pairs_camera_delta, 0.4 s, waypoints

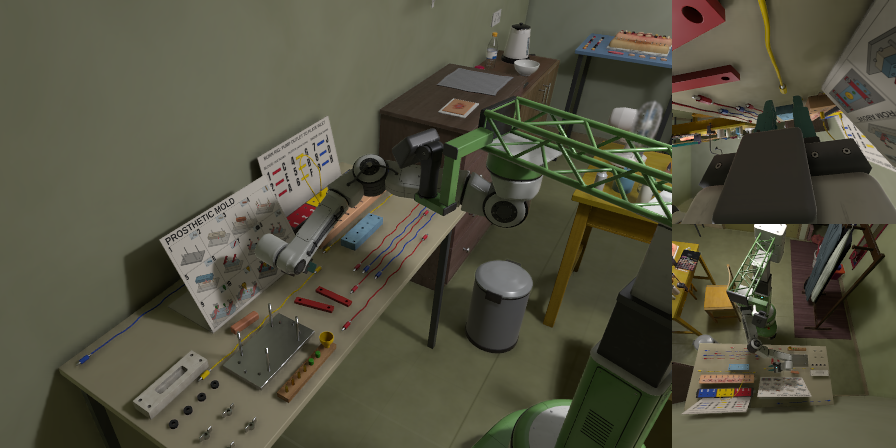R -87 128 1620, 38 25 89, -84 -31 44, 26. Base. Camera 1086, -1 -82 -57

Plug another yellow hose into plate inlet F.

position x=+20 y=+4 z=+39 rotation rx=-0.1 ry=+0.0 rz=+0.1 grip=-4 | base forward=+0 left=+0 turn_left=+0.0
